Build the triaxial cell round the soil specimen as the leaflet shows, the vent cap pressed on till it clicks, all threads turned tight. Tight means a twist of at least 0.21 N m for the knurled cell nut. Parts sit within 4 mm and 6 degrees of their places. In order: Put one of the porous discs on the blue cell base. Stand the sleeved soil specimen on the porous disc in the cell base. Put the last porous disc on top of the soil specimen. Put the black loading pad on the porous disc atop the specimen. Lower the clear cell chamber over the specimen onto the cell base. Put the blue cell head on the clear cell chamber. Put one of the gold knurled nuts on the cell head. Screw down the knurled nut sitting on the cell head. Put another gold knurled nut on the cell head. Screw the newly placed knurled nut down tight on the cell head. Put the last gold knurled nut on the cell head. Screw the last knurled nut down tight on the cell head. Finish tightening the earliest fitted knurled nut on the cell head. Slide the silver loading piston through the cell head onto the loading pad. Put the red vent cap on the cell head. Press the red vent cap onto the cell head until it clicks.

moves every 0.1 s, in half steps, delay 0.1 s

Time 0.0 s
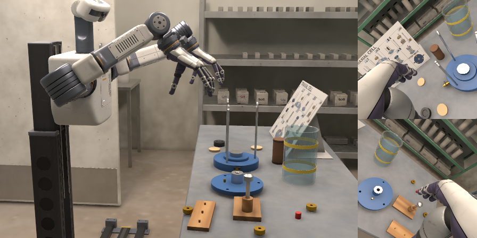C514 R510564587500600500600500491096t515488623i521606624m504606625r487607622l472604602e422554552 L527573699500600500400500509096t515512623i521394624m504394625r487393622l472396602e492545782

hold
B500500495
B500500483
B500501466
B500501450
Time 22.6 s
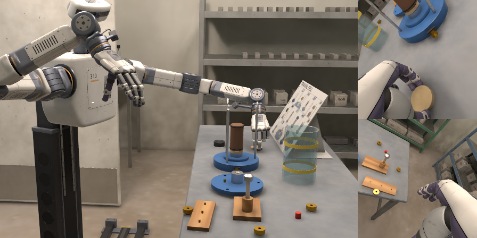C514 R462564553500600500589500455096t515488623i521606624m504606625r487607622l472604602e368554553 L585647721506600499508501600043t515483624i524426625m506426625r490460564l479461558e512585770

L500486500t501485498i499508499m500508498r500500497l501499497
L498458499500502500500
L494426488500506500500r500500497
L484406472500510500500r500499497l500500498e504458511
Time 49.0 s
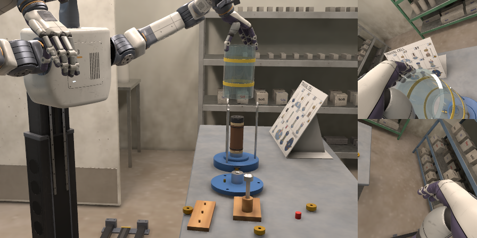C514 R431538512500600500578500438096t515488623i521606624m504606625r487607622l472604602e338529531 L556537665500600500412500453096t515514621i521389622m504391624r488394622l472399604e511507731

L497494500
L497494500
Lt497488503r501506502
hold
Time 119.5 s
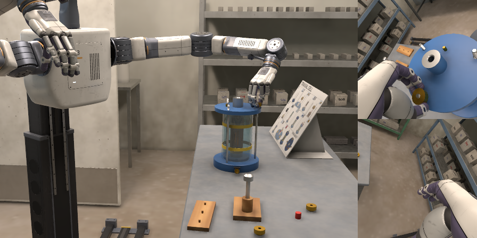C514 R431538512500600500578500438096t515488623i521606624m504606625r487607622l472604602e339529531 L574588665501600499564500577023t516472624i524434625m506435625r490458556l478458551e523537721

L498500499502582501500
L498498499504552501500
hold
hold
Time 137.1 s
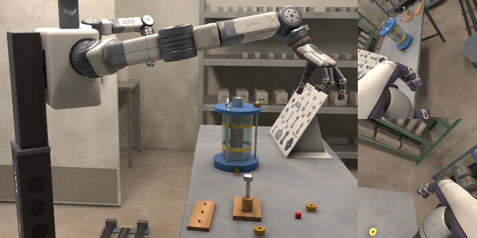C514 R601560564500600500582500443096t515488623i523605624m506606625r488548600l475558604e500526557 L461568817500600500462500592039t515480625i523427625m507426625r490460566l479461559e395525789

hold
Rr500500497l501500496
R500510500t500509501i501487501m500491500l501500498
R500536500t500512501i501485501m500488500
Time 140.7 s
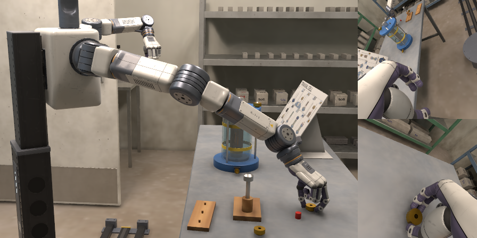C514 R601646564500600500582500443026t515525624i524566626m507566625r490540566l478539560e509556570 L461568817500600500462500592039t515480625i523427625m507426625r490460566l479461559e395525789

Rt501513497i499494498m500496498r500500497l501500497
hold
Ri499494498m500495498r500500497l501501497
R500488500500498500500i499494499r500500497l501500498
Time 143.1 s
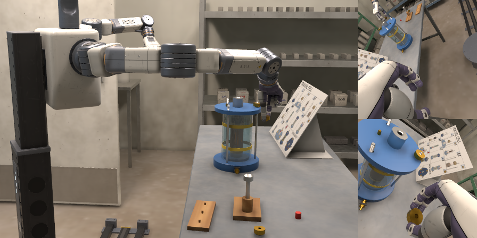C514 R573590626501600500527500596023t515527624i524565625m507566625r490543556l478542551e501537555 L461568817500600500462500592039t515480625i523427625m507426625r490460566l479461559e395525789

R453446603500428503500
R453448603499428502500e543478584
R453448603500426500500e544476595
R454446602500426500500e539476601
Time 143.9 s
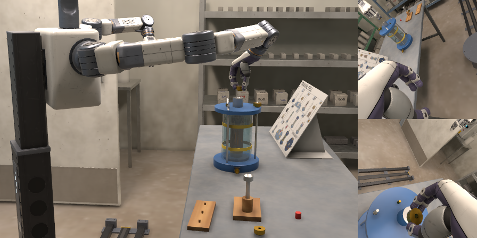C514 R557572662500600500441500581023t515527624i524565625m507566625r490543556l478542551e516530589 L461567817500600500462500592039t515480625i523427625m507426625r490460566l479461559e395525789

R465472575499424502500e507484639
R468486572499428502500
R467510573500430500500
R470538563500438500500
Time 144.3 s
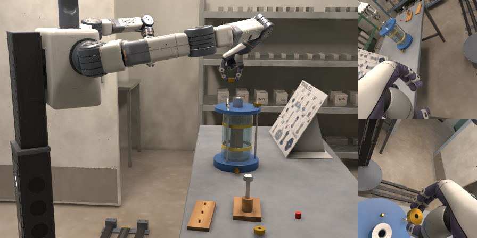C514 R549566678500600500407500537023t515527624i524565625m507566625r490543556l478542551e517528614 L461567817500600500462500592039t515480625i523427625m507426625r490460566l479461559e395525789

R483560537500446500500
R494560513500460500500
R500538500500478500500
hold
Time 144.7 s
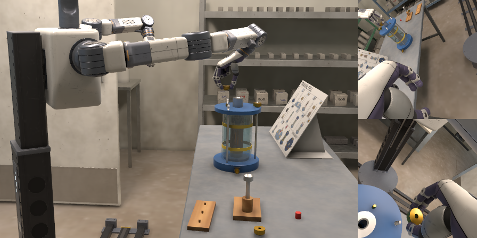C514 R546576685500600500400500506023t515527624i524565625m507566625r490543556l478542551e515532631 L461568817500600500462500592039t515480625i523427625m507426625r490460566l479461559e395525789

hold
hold
R505514494500500497500
R512530489
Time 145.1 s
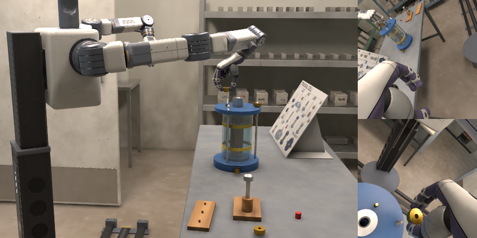C514 R546577685500600500400500504023t515527624i524565625m507566625r490543556l478542551e515533632 L461567817500600500462500592039t515480625i523427625m507426625r490460566l479461559e395525789

R510536488
R506530492
R501524498e500502497
R500522500e500504497
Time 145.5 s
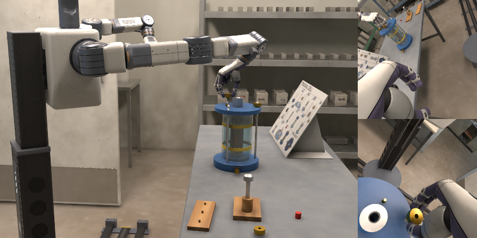C514 R548583683501600500400501504023t515527624i524565625m507566625r490543556l478542551e516536630 L461568817500600500462500592039t515480625i523427625m507426625r490460566l479461559e395525789

R499520502
R500520500
R500514500
hold
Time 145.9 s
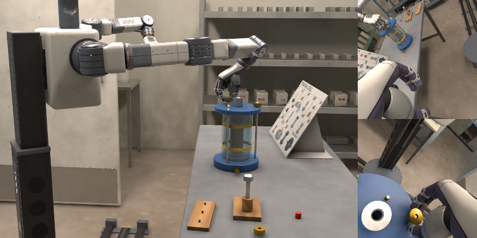C514 R548587683501600500400501504023t515527624i524564625m507565625r490543556l478542551e516537630 L461567817500600500462500592039t515480625i523427625m507426625r490460566l479461559e395525789

Rt502514496m499494498
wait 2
R499502502500516500500
R499502502500536500500t502513497i499495499m500495498
R500504503500570500500
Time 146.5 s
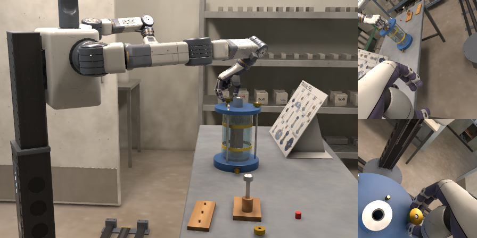C514 R548587683501600500400501506023t515527624i524564625m506565625r490543556l478542551e516537629 L461568817500600500462500592039t515480625i523427625m507426625r490460566l479461559e395525789

R500504503500598500500t501512497e514498383
R502502501500618500500
R502502501500624500500m500496499e499484358
R502502501503624500500
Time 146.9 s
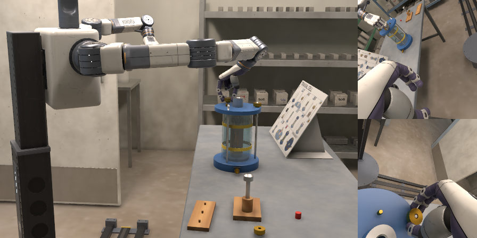C514 R548587683501600498418502558023t516527624i524565625m506565625r490543556l478542551e519537611 L461567817500600500462500592039t515480625i523427625m507426625r490460566l479461559e395525789

R502502501503622500500e483468387
R502502501503614500500
R503502503503606500500e479446440
R504502501503596500500e480438464
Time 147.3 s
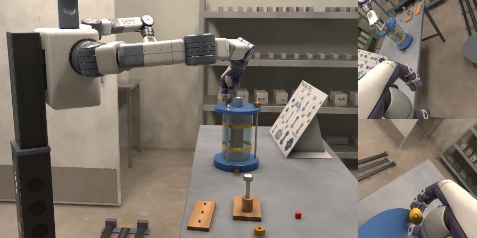C514 R548587683500600498483502599023t516527624i524565625m506566625r490543556l478542551e516532590 L461567817500600500462500592039t515480625i523427625m507426625r490460566l479461559e395525789

R504502501502588501500
R503502500502584501500
R503504500500584500500e491458511
R503504500500586500500e502490514
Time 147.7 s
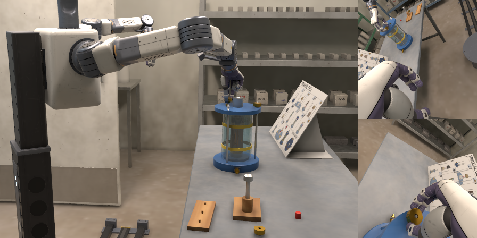C514 R548587683499600499534501594023t516527624i524565625m506566625r490543556l478542551e513520585 L461567817500600500462500592039t515480625i523427625m507426625r490460566l479461559e395525789

R503504500500588500500e512524520
R504504498500598500500
R504504498500610500500
R504502498499620502500
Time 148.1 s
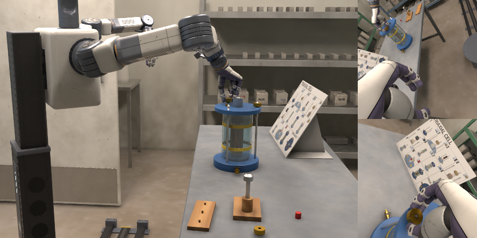C514 R548587683499600500578501562023t515527624i524565626m506566625r490543556l478542551e514521589 L461567817500600500462500592039t515480625i523427625m507426625r490460566l479461559e395525789

R504502498497622500500
R503504497497624500500e505494612
R503504497497624500500t500511497e498496614
R501502496499624502500e492496609
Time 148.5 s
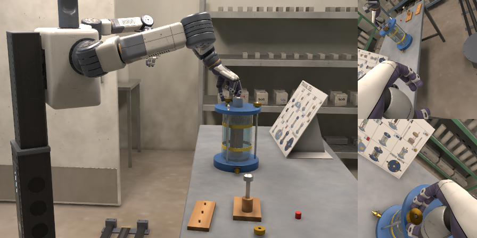C514 R548587683499600501598501482023t515527624i524564625m506565625r490543556l478542551e516519606 L461568817500600500462500592039t515480625i523427625m507426625r490460566l479461559e395525789

R501502496499624502500
R500504497499624502500t501512497i500497499e488518595
R498504496499624502500e483516591
R497502497499622502500e478512588
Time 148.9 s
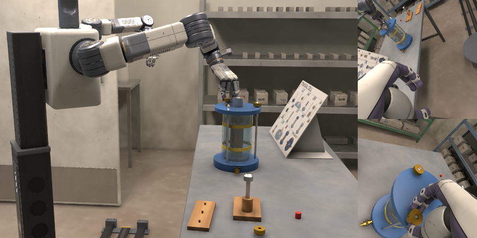C514 R548587683500600502556501417023t514526624i524563625m506565625r490543556l478542551e514520625 L461568817500600500462500592039t515480625i523427625m507426625r490460566l479461559e395524789

R497502497499622502500
R497502497500608503500e489534555
R497502497500588503500e491530539
R498502499502554501500
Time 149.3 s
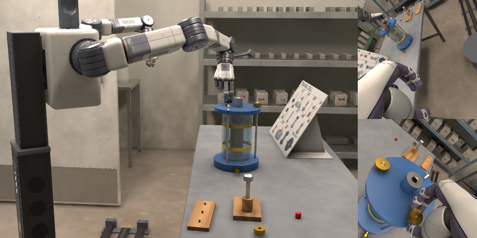C514 R548587683501600501490501400023t514526624i524564625m506565625r490543556l478542551e511524639 L461568817500600500462500592039t515480625i523427625m507426625r490460566l479461559e395525789

R497502500500526500500
Rt503513497
hold
hold
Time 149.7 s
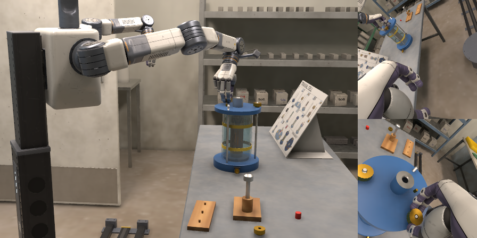C514 R548587683501600501459501409023t514526624i524564625m506565625r490543556l478542551e510526642 L461568817500600500462500592039t515480625i523427625m507426625r490460566l479461559e395525789

R498502499502496501500t502508498i499498499m500497499
R498502499502488501500t500502500i500499500m500499500
R498502499500466503500t499498500i500501500m500502500e498478493
R500502500499440502500t499497500i500504500m500504500
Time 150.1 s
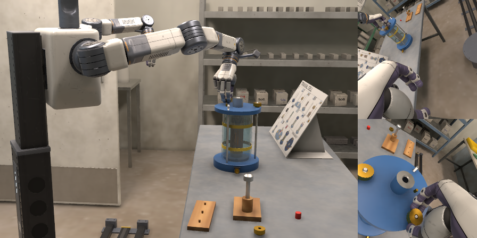C514 R548587683501600501461501408024t515525624i524564625m506565625r490543556l478542551e510526641 L461568817500600500462500592039t515480625i523427625m507426625r490460566l479461559e395525789

R500502500500414500500t499497500i500504500m500505500
R500500500500396500500m500503500
R500498500500386500500t501500500i500504500m500502500r500498502l500499502e504446441
R500498500500382500500t501500500m500501500r500499504l501498503
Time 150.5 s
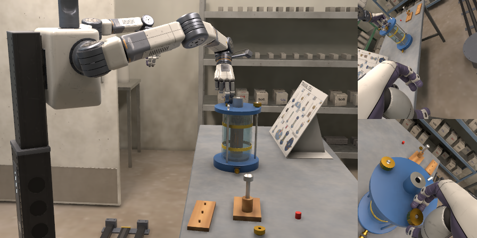C514 R548588683500600501509501400031t514522624i524568625m506570625r490543556l478542551e511519636 L461568817500600500462500592039t515480625i523427625m507426625r490460566l479461559e395525789

R500498500500382500500m500501500r500497505l501498506
R499500502500382500500r500499506e506466415
R500500500500384500500
R500500500500384500500r500501503l500499502e504480403
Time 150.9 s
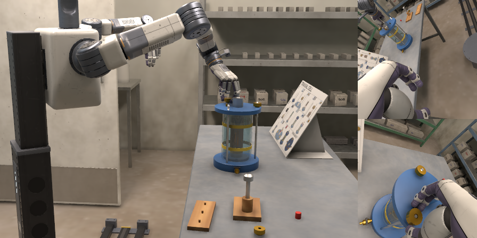C514 R548587683500600501576501435033t515522624i524571625m506571625r490540561l479540556e512511623 L461568817500600500462500592039t515480625i523427625m507426625r490460566l479461559e395525789

R500500500500384500500r500500502l500500502
R497500500500382500500r500500502l500500502
R498500499500382500500e507542383
R501500498502384501500
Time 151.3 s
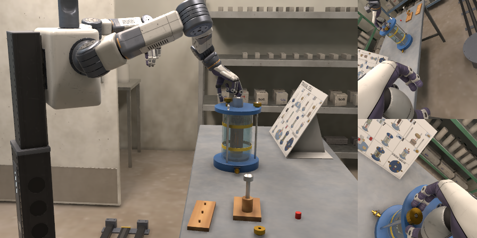C514 R548587683499600499600501505034t515522624i524571625m506571625r490540565l479539559e513509604 L461567817500600500462500592039t515480625i523427625m507426625r490460566l479461559e395524789

R504500498502394501500
R503500500503406500500e497528443
R502500501503414500500
R502500501500418500500
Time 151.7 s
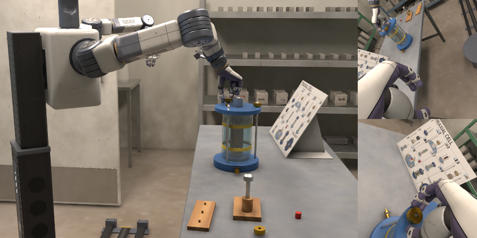C514 R548587683500600499573501568034t515522624i524571625m506571625r490541566l479539559e513517588 L461567816500600500462500592039t515480625i523427625m507426625r490460566l479461559e395525789

R502500501500418500500e511566480
R503500500500416500500
R503502497502414501500
R503500500502410501500
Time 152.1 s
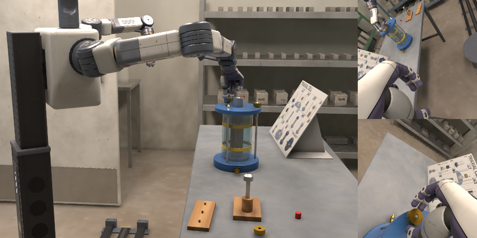C514 R548587683500600499535501594034t515522624i524571625m506571625r490541566l479539559e514527584 L461568817500600500462500592039t515480625i523427625m507426625r490460566l479461559e395525789

R499502502500402500500
R499502502500392500500
R499500502500384500500
R502500501500380500500e512514622
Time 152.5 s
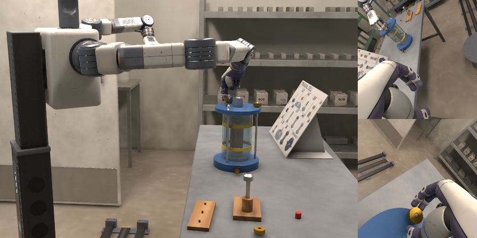C514 R548587683500600499476501597034t515522624i524571625m506571625r490541566l479539559e517537592 L461567817500600500462500592039t515480625i523427625m507426625r490460566l479461559e395524789

R500500503500380500500
R502500501500382500500t500503500i500497500m500497500
R499498502500390500500t500505500i500496500m500496500
R500500500498404499500i500496500m500496500e478492623
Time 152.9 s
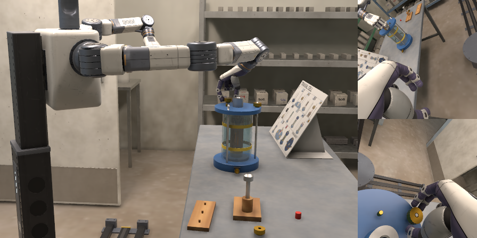C514 R548587683500600500416500554033t515522624i524571625m506571625r490541566l479539559e519539616 L461568817500600500462500592039t515480625i523427625m507426625r490460566l479461559e395525789

R500500500498428499500t500504500i500496500m500496500
R500498500497452497500t500499500i500496500m500496500e481478562
R501500498497472497500i500496500m500496500
R501498498t500504499i499500500m500500499
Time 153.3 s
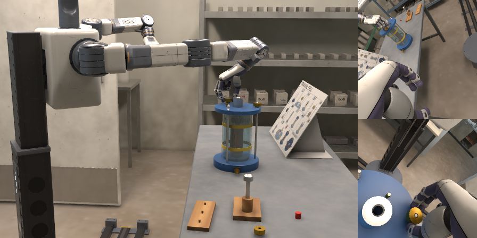C514 R548587683499600501400499497025t515526625i524566625m506565625r490541566l479539559e515538634 L461568817500600500462500592039t515480625i523427625m507426625r490460566l479461559e395525789

R501500498498506499500t501509498i499498499m500498499r500500499l500500499e501490496
R503500497498528499500t501510498i499497499r500500497l501500497
R503500497500562500500m500497499
R501500498501596498500t501507499i499496499m500496499r500500497e527490380
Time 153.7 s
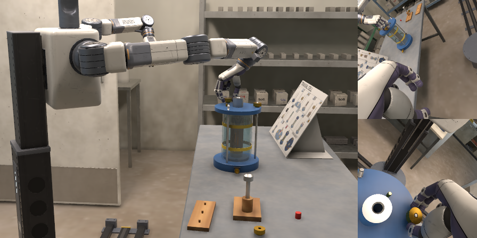C514 R548587683500600500400500494024t515526624i524566625m506565625r490541565l478539559e515536634 L461568817500600500462500592039t515480625i523427625m507426625r490460566l479461559e395525789

R501500498501618498500t502508499i499495499r500500497l500500498
R501498498500626500500t502509498m500495498l500500498e510482347
R501500498502628501500t502510498i499494499m499494498r500500497l500500498
R500500500503628500500r500500497l500501498e487464366
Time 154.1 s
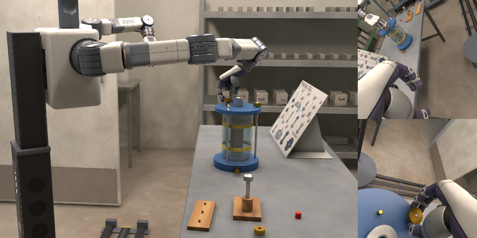C514 R548587683501600499415501552023t514527624i524566625m506565625r490540561l479540556e519534610 L461567817500600500462500592039t515480625i523427625m507426625r490460566l479461559e395525789

R498500499503622500500i499494498l500501498
R498500499503614500500m500495498r499501498l500501498
R500500500503604500500e476436450
R500498500501590498500
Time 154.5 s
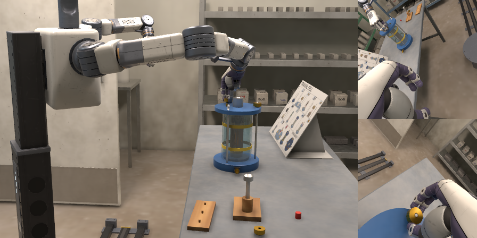C514 R548587683500600499486501599022t514528624i524566625m506565625r490541558l479541553e516527590 L461567817500600500462500592039t515480625i523427625m507426625r490460566l479461559e395525789

R500498500501578498500r500501499l500501499
R499500502500572500500
R499500502500572500500e476422532
R499500502500570500500r500501499e485446532
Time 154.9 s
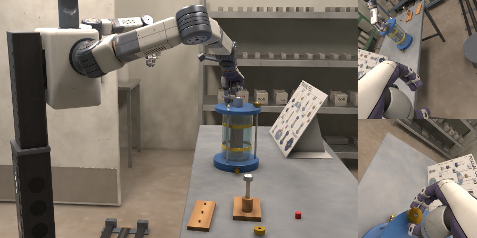C514 R548587683500600500534500594022t515527624i524566625m506565625r490542557l478541552e511513588 L461568817500600500462500592039t515480625i523427625m507426625r490460566l479461559e395525789

R499500502500570500500e495480522
R500500500500578500500e509512518
R502500501500596500500e521538525
R502500501501612498500e528548545
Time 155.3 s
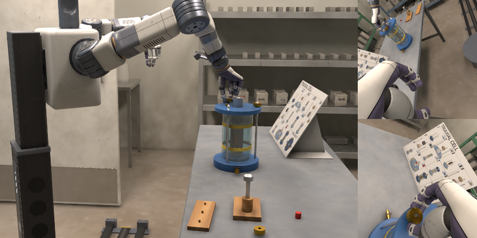C514 R548587683500600499576501565022t514528624i524565625m506565625r490543556l478542551e510507593 L461568817500600500462500592039t515480625i523427625m507426625r490460566l479461559e395525789

R502500501501620498500
R502500501500626500500
R502500501500628500500e501500617
R502500501499628502500
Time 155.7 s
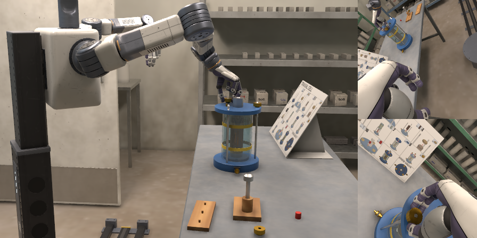C514 R548587683500600501600500497023t514527624i524565625m506564625r490543556l478542551e514512604 L461567817500600500462500592039t515480625i523427625m507426625r490460566l479461559e395524789

R502500501499628502500
R502500501499628502500e488520608
R502500501499628502500t504512497i499496499m500497499
R502498501499626502500
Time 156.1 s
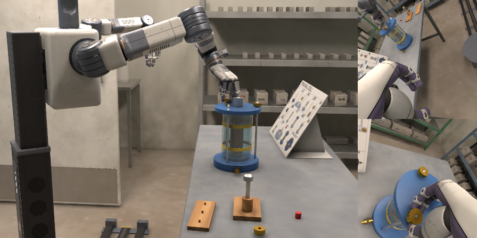C514 R548587683500600501566500425022t513527624i524564625m506564625r490543556l478542551e513515625 L461567817500600500462500592039t515480625i523427625m507426625r490460566l479461559e395525789

R500500500499626502500e491554575
R500500500499620502500
R500502500500602503500e487540551
R500500500502574501500m500494498e487518538
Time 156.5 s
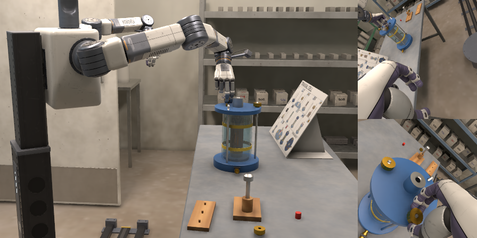C514 R548587683501600499492500400022t513528624i523565625m506565625r490543556l478542551e511523639 L461567817500600500462500592039t515480625i523427625m507426625r490460566l479461559e395524789

R500500500502542501500
hold
hold
R501500498502496501500t504509498m500495498
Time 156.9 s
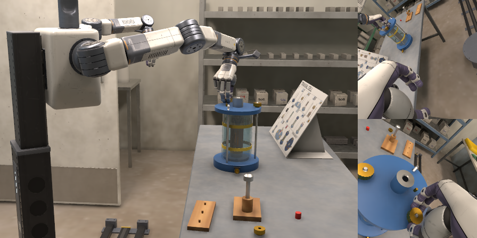C514 R548587683501600499459500409022t514528624i523565625m506565625r490543556l478542551e509526644 L461568817500600500462500592039t515480625i523427625m507426625r490460566l479461559e395525789

R500500500502488501500t502504499i500498499m500498499
R501500498500466503500t500499500i500501500m500501500
R501500498500442503500t500497500i500503500m500503500
R501500498500414503500t499496500i500504500m500505500e501450467
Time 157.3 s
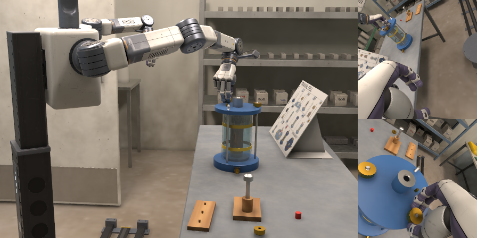C514 R548587683501600499467500406024t514527624i524566625m506566625r490543556l478542551e509525643 L461568817500600500462500592039t515480625i523427625m507426625r490460566l479461559e395525789

R500500500502396501500
R497500500502384501500
R497500500502384501500t501499500i500501500r500498503l500500502e504446431
R497500500499382502500r500498506l501498505
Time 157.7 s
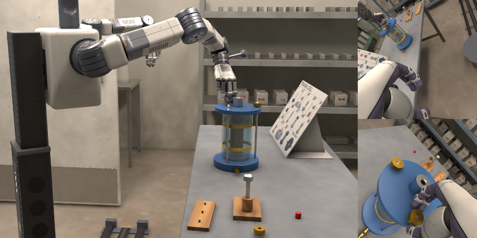C514 R549587683501600500528500404032t513523624i524570625m506570625r490543556l478542551e510515635 L461568817500600500462500592039t515480625i523427625m507426625r490460566l479461559e395525789

R498500499499384502500i500501500r500498506l500499503e514480409
R500500500500384500500m501501500r500500503l501498505
R500500500500384500500r500500502l500499504
R500500500501382498500r500500502l501499503e505498391
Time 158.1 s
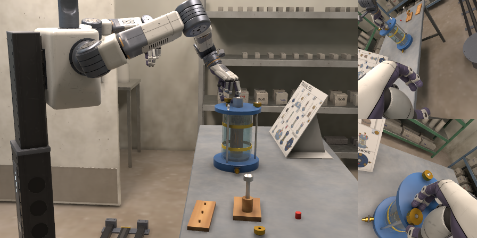C514 R548587683500600500586500450033t514523624i524571625m506571625r490540562l478540556e512510619 L461568817500600500462500592039t515480625i523427625m507426625r490460566l479461559e395525789

R498500499500384500500r500500502l500500502
R498500499502384501500r500500502e498514393
R500500500502384501500r500500502
R503500500502396501500
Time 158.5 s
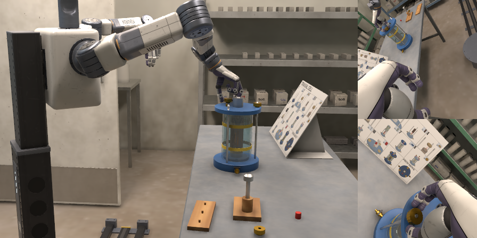C514 R548587683500600499597500524033t514523624i524571625m507572625r490540564l478539559e513511599 L461568817500600500462500592039t515480625i523427625m507426625r490460566l479461559e395525789

R503500500501408498500r500500501e498528442
R503500500502416501500
R503502500502418501500e508554465
R502502501502418501500e514582473
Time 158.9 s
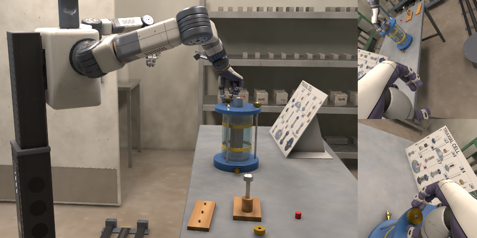C514 R548587683500600500569500573033t514523624i524571625m507572625r490540566l478539559e512516587 L461567817500600500462500592039t515480625i523427625m507426625r490460566l479461559e395525789

R501502498500418500500e515590484
R503502497500414500500
R501500498500410500500
R500500500501402498500
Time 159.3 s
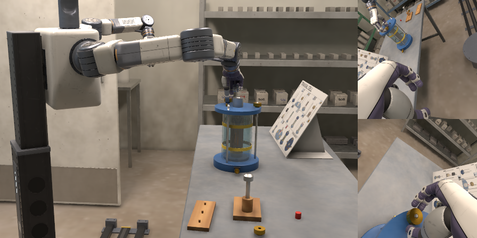C514 R548587683500600500523501597033t514523624i524571625m507572625r490540566l478539560e515530584 L461568817500600500462500592039t515480625i523427625m507426625r490460566l479461559e395525789

R499500502501392498500
R500502503500384500500e517524601
R500502503500382500500
R500500503500382500500
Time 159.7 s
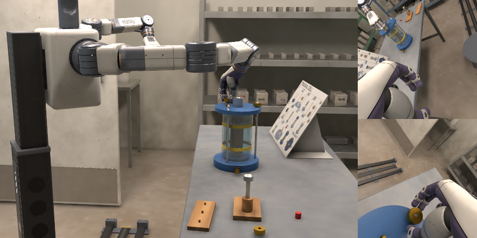C514 R548587683500600500451500587033t514523624i524571625m507572625r490540566l478539560e518539596 L461567817500600500462500592039t515480625i523427625m507426625r490460566l479461559e395525789

R500500500498380499500t501502500i500499500m500498500
R500500500498388499500t501505500i500496500m500495500e482492640
R500500500498402499500
R500496500498426499500t500504500i500496500m500495500
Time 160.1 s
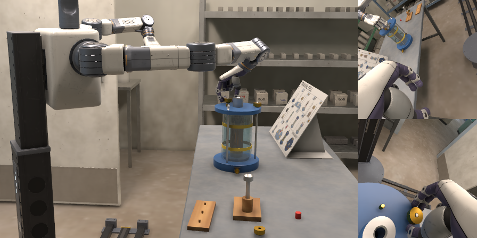C514 R548588683499600501405499530030t515524624i524570625m507570625r490540566l478539560e518540621 L461567817500600500462500592039t515480625i523427625m507426625r490460566l479461559e395525789

R500500500497450497500t500499500i500496500m500495500e481488565
R501500498497472497500i500496500m500495500
R501498498497486497500t500502500i500501500m499500500e492482522
R501500498498504499500t500507499i499499500m500498499r500500499l501500499
